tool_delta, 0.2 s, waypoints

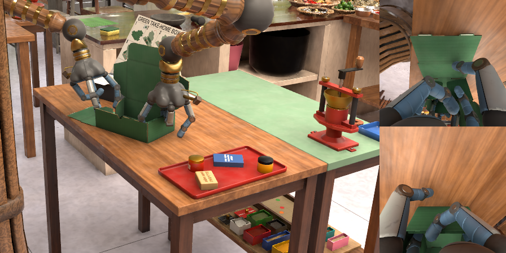R -48 705 1709, -3 100 2, -98 -3 -18, 84, tips 0 -44 178, -26 -1 113, 1 59 179, -58 0 179. L -295 688 1868, 31 93 -21, -13 26 95, 82, tips 0 45 179, -26 0 114, 2 -57 179, -59 1 179. Base. Camera 724, 1 37 93, 100 -4 0

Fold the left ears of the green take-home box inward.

R503498512503504500499t500500500i501500506m502498501r497498501 L476478514500500500506t500501500i500500501m493493501r499499500 B500500500
